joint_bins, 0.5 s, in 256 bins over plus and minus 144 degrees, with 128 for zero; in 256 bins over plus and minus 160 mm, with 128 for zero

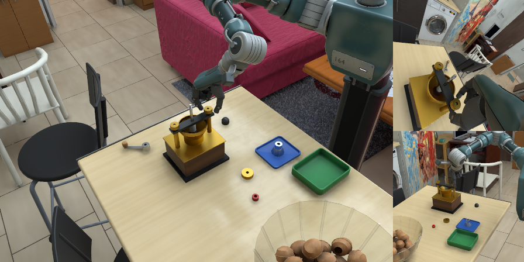R joints 117 40 -112 113 79 -102 128, 511 -174 172, 0 0 -100, 48 -88 0, 18, tips 15 24 124, 15 70 126, 6 43 74, -10 40 65, -21 39 59. Torso joints 679. Camera 1013 424 796, -45 -59 -67, -76 65 -7

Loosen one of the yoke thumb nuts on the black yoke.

129 122 124 120 139 125 144 18 128 132 128 128 123 128 128 128 128 128 128 128 128 128 128 128
